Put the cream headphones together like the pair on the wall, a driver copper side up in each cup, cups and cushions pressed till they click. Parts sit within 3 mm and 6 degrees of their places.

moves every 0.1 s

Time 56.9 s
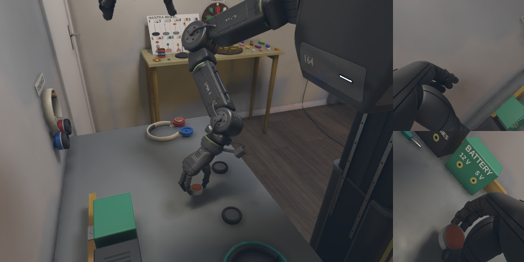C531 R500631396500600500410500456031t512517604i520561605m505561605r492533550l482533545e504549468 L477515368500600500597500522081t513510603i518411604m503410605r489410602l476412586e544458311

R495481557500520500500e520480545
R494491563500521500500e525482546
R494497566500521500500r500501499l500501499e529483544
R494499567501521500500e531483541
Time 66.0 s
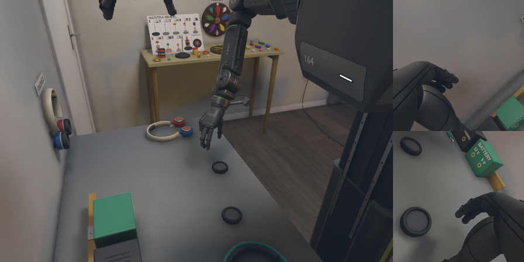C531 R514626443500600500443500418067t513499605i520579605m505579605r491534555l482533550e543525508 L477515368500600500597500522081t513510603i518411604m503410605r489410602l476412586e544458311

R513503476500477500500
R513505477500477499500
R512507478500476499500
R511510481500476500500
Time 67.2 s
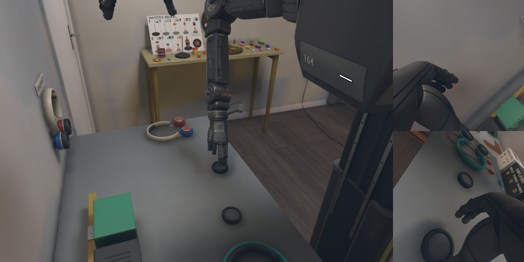C531 R520633432500600499499499400067t513499605i520579605m505579605r491534555l482533550e522529497 L477515368500600500597500522081t513510603i518411604m503410605r489410602l476412586e544458311

hold
hold
hold
R500505499t500501500i500498500m500498500
R500511499500500500500i500499500m500499500
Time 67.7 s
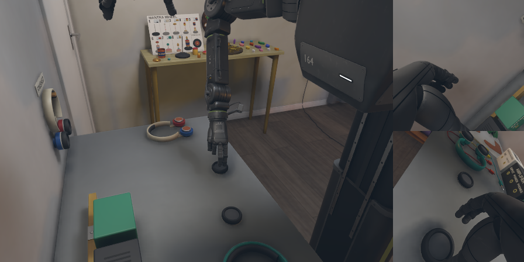C531 R520634432500600500499500400067t513499605i520579605m505579605r491534555l482533550e522529497 L477515368500600500597500522081t513510603i518411604m503410605r489410602l476412586e544458311

R500520500t500506500i500497500m500496500r500500499l500500499
R500526500t500503500i500497500m500498500r500500501l501500500
R500525500t500504500m500497500r501500500
R501519499t500500499m500499500r500500501
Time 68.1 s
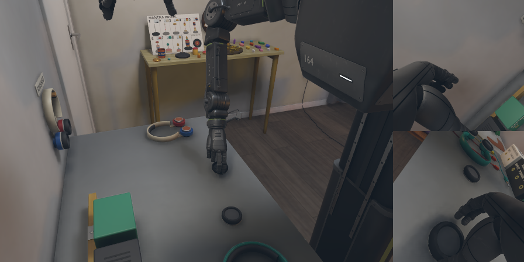C531 R519641432500600499499499400060t513503605i520576605m505576605r492534555l482533550e522536495 L477515368500600500597500522081t513510603i518411604m503410605r489410602l476412586e544458311

R501510499
Rt500499500
hold
hold
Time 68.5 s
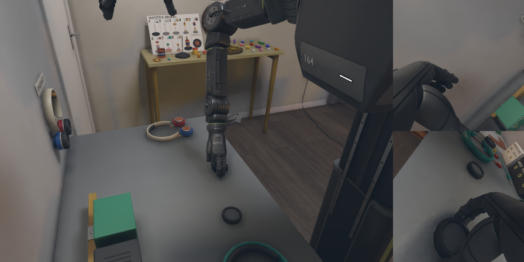C531 R519644432500600499499499400060t513503605i520576605m505575605r491534556l483533550e522538494 L477515368500600500597500522081t513510603i518411604m503410605r489410602l476412586e544458311

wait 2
Rt500504500i500495500m500495500
hold
Rt500504500i500495500m500495500
Rt500504500i500496500m500496500
Rt500501500i500499500m500499500
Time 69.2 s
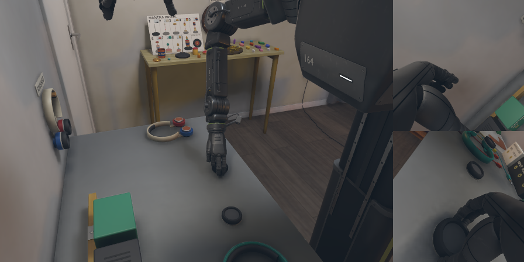C531 R519644432500600499499499400051t513506605i520570605m505570605r491534555l483533550e522538495 L477515368500600500597500522081t513510603i518411604m503410605r489410602l476412586e544458311

Rt500507500i500497500m500497500r500500499l500500499
Rt500513499i499495500m500495499r500500497l500500498
Rt501516499i499493500m500493499
Rt501514499l501500498
Rt501515498i499491499m500491498r500500498l501500498
Rt501515498i500490499m500491498r500500498
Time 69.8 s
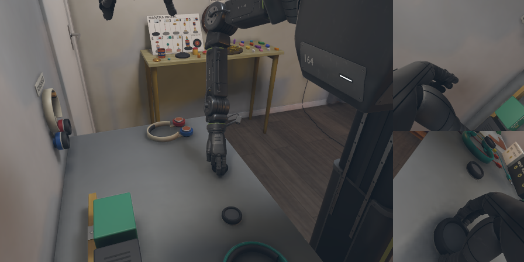C531 R519644432500600499499499400046t513510605i520569606m505568605r492534553l483533548e522538495 L477515368500600500597500522081t513510603i518411604m503410605r489410602l476412586e544458311

Rm500491498r500500498l500500498
hold
Rt500510499i499495499m500495499r500500498l500500498
Rt500507500i499497500m500497500r500500498e504502502
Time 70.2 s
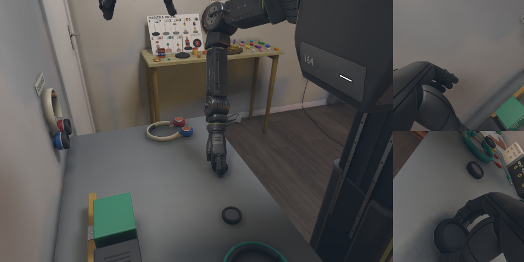C531 R519644432500600499499499400043t513511604i520567605m505566605r492534550l482533545e522538495 L477515368500600500597500522081t513510603i518411604m503410605r489410602l476412586e544458311

Rt500504500i500498500m500498500r500501498l500501499e505503503
Rt500503500i500499500m500499500r500501499e506503503
Rt500502500r500501501e506503503
Rt500501500i500499500m500499500l500500502e508504504
Ri500499500m500499500r500500503e509505505
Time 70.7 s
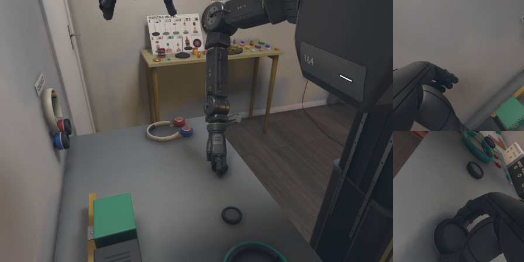C531 R519644432500600499499499400045t513509605i520568605m505567605r492534550l482534545e522538495 L477515368500600500597500522081t513510603i518411604m503410605r489410602l476412586e544458311

Rt500504500e512506506
Rt501507500i500497500m500497500r500500501e516508508
Rt501509499i500496499m500496499r500501498l500501499e522510511
Rt501509499r500500498l501501498e528513513
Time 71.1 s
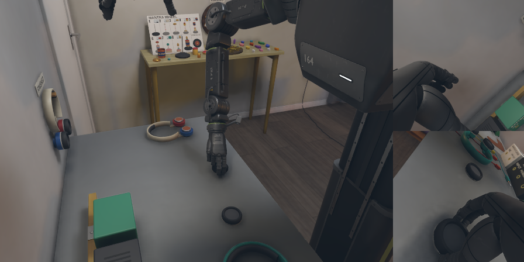C531 R520644430500600497500497400045t513510605i520568605m505567605r492535551l482534546e524539495 L477515368500600500597500522081t513510603i518411604m503410605r489410602l476412586e544458311

Ri500495500m500495499r500500498e530514513
Rt500507499i500496500m500496499r500501498l500500498e532514513
Rt500505500i500497500m500497500l500500499e529513510
Rt500504500m500498500r499500500l500500501e524512507
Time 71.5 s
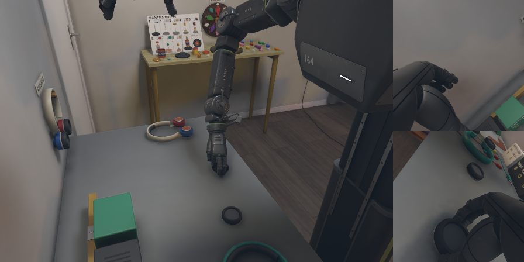C531 R520644432501600499500499400045t513510604i520567605m505567605r492535549l482534544e533543499 L477515368500600500597500522081t513510603i518411604m503410605r489410602l476412586e544458311

R500496500t500503500i499498500r500499502
R500489500t500503500i500499500m500499500r500499503l500499502
R500479500t500502500r500499503l500499502
R499469502i500499500l500499502
